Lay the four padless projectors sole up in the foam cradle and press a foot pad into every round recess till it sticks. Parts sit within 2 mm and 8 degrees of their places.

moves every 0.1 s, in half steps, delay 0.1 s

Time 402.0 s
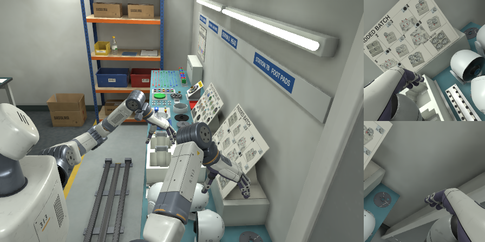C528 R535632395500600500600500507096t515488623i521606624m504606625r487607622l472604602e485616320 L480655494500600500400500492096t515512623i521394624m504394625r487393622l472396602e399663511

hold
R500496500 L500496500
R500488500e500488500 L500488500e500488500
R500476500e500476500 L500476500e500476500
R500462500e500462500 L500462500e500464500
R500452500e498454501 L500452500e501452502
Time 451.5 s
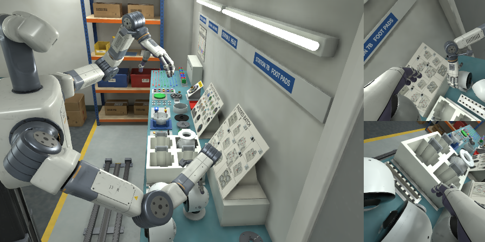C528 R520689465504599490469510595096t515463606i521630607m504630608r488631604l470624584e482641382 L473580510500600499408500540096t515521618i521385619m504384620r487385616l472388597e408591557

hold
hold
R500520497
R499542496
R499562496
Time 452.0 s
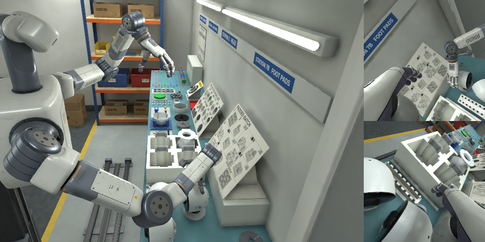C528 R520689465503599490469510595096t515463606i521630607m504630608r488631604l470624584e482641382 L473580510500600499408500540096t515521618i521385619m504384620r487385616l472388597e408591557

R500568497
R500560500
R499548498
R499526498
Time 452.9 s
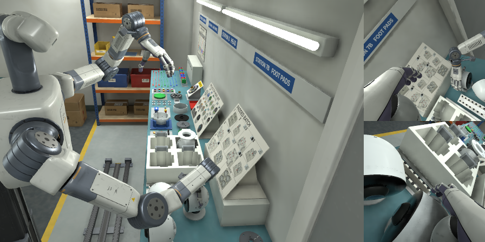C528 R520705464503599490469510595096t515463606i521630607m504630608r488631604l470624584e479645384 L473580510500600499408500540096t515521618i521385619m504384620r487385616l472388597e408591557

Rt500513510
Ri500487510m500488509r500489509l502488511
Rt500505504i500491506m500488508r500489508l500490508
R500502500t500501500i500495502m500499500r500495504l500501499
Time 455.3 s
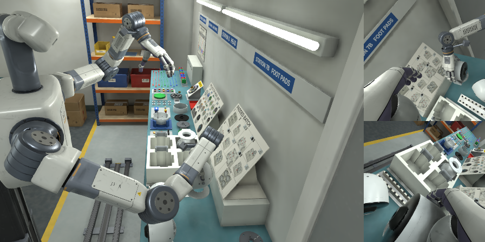C528 R520668464504599490470511595096t515476617i521614620m504614621r488612619l472605602e487635380 L473580510500600499408500540096t515521618i521385619m504384620r487385616l472388597e408591557

hold
hold
hold
R490506513502504493500 L502498496t500502499i500498499m500499499r500498499l500498498
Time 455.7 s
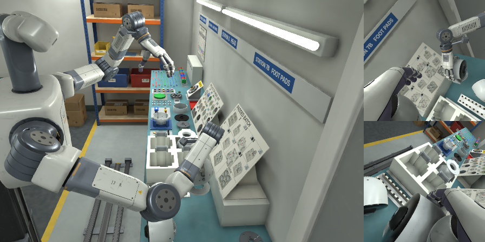C528 R520665464503599489470511595096t515476617i521614620m504614621r488612619l472605602e488633380 L473580510500600499408500540096t515521618i521385619m504384620r487385616l472388597e408591557

R476512525504510483500t497525506i499484505m501490502r501493502 L502498493
R464516535509516470500 L501498489
R461514540512520461500 L501498486m500499500
R462508539516518456500 L504498483
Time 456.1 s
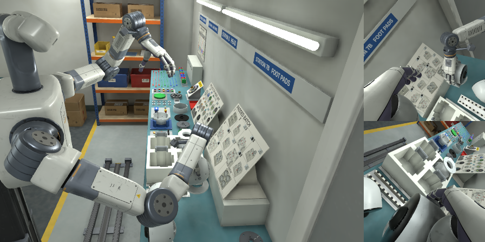C528 R516667469516598492479511597096t515477618i521614620m504614621r488612619l472605602e486636378 L474580509500600499408500540096t516523617i521383618m504383619r487383615l472386595e409591556

R467500535518516456500 L506496482
R477492529520514455500 L508496481500500497500e507492496
R483484524520514452500t497523506i499484505m500490502r501492503 L507496476
R491476518519512451500 L507496474
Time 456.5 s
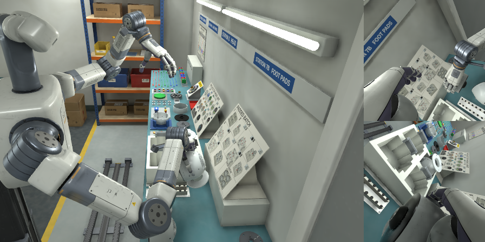C528 R512667476543590500492504600096t515477618i521614620m504614621r488612619l472605602e481643375 L475579506501600499408501540096t516523617i521383618m504383619r487383615l472386595e411590555

R497470513516510450500 L508496472499500498500
R505466509513510450500i498485505r500491503 L510496471
R509464505512510449500 L510496471499500498500
R513460503509508448500 L508496472
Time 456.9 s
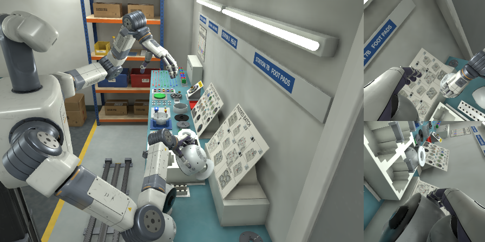C528 R513661478570572505499494600096t516477618i521614619m504614621r488612619l472605602e477648373 L477578500502600499408502540096t516523617i521383618m504383619r487383615l472386595e414589554

R514458499507508448500i499485505r501490503 L508496472
R515454496507508448500 L508496472499498498500
R516454494504508448500 L510494471
R515452493501508448500t494523506 L508494472
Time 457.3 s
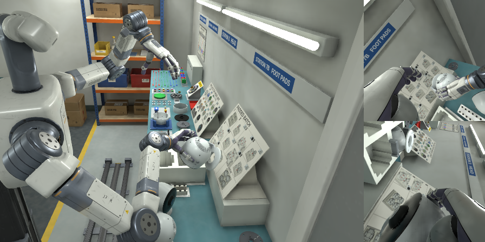C528 R516652478590544503502489599096t517477618i521614619m504613621r488611620l472605602e474652373 L478578495502600498408503539096t516523617i521383618m504383619r487383615l472386595e418588551

R515450493500508446500 L508496472500500497500
R511452491500510446500e499504498 L508496472
R508452491498510447500 L508496472
R505450491498510447500t493523506r502490503 L508494472499500498500
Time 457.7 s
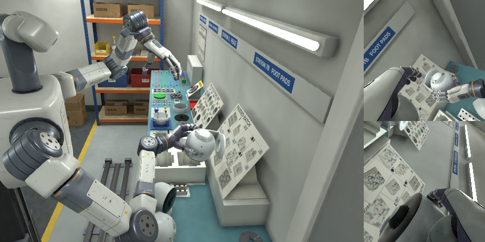C528 R519642476599511498504488599096t517476617i521614619m504613621r488611620l472605602e472653373 L480577490504600498408504539096t516523617i521383618m504383619r487383615l472386595e421587549

R502450490497508449500 L508496472
R498450491495508447500 L510496471499500498500
R494450492495508447500t492523506i500486505m500490503r501489503 L510496471499500498500
R489452493495508447500 L508494472
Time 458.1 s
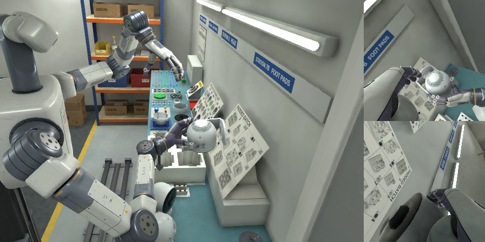C528 R520631474597477492505489599096t516476617i521614620m504613621r488611620l472605602e472653373 L482576484504600498408505539096t516523617i521383618m504383619r487383615l472386595e425585546

R488456495495510447500 L508494472499500498500
R483456496497508449500e514486501 L508496472
R478458495495508447500e517482502 L510496471500500497500
R473462496495508447500e517482502 L508496472
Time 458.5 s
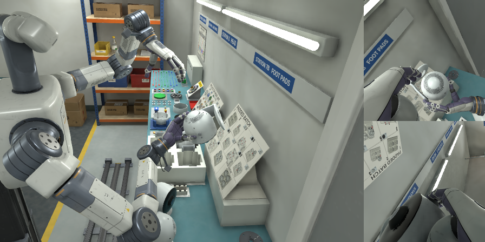C528 R516621473583446488507489599096t514476617i522614620m504613622r488611620l472605602e474652373 L484575479505600497408506539096t516523617i521383618m504383619r487383615l472386595e428584543

R469466497495508447500e515482503 L507496474
R466470500495506447500t495522506m500489502r501488503 L507496476499500498500
R465474498495506447500 L506496479
R462480501497504449500 L508496481
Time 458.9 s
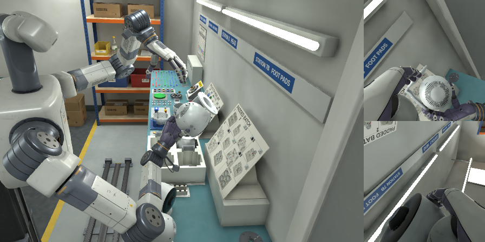C528 R510614473559421487508490599096t514476617i522614620m504613622r488611620l472605602e477648373 L486574474506600497408507539096t516523617i521383618m504383619r487383615l472386595e431582540

R459482500497504449500 L506498482
R456488500495504447500 L506498485
R456494500495504447500t496521506i498487504 L503498487499500498500
R456498500495502450500 L502496490
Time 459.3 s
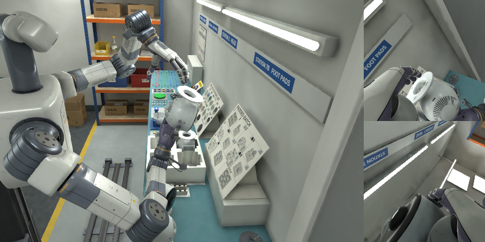C528 R500611473529405488507490599096t514476617i522614620m504613622r488611620l472605602e480645374 L487574471506600497408507539096t516523617i521383618m504383619r487383615l472386595e433581538

R459500500495502453500 L501498492
R466502500497500461500
R474502500499500470500
R486498499
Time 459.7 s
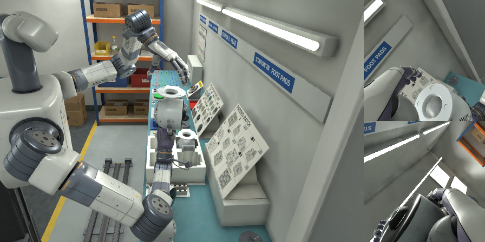C528 R492612473501400491505491599096t514476617i521613620m504613622r488611620l472605602e483641374 L487574470507600496408508539096t516523617i521383618m504383619r487383615l472386595e434581537

R493498501499500493500t497522506i499488504m500490502r501487504
hold
hold
hold
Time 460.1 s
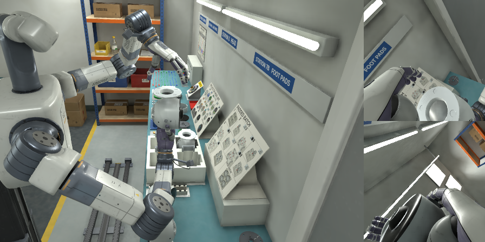C528 R490612473495400491504491599096t514476617i521613620m504613622r488611620l472605602e483640375 L487574470507600496408508539096t516523617i521383618m504383619r487383615l472386595e434581537

L497518500502498499500
L494538499
L494552499502498499500
L497552500
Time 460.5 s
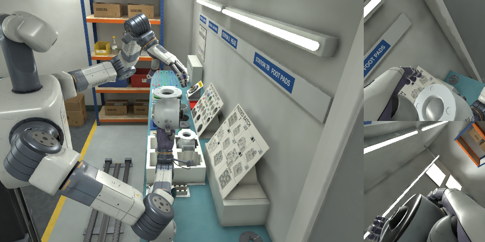C528 R490612473495400491504491599096t514476617i521613620m504613622r487611620l472605602e483640375 L487578470508600497408508538096t516523617i521383618m504383619r487383615l472386595e433583538

L499548498
Rt497521506i499489504r502486504 L502540499
L502524499
hold
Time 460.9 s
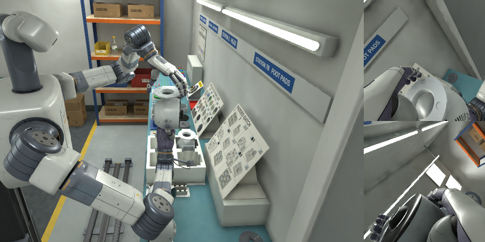C528 R490612473495400491504491599096t515476617i521614620m504613622r488611621l472605602e483640375 L487587470508600497408508538096t516523617i521383618m504383619r487383615l472386595e432589540

Rt497522506r501488503
R499498498
hold
Lt490498501i500506503m500508504r500511504
Lt491488505r500513504
Lt494488505i500506503m500508504r500512504
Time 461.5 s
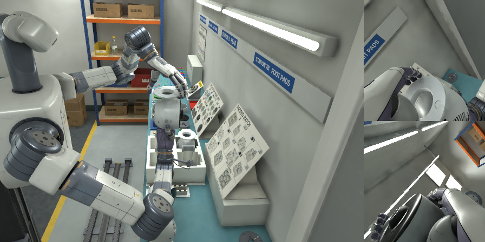C528 R490612473496400491504491599096t515476617i521614620m504613622r487611621l472605602e483640375 L487587469508600497408508538096t514523617i521384618m504384620r487385616l472386595e432590540

R500498500 Lt500486505i500506503m500509503r500510503
Lt502489503i500506503r500507502
Lt501491502i500506503m500508502r501509503
Rt496521506i500489504m501489502r502487503 Li500507503m500510502r501510502
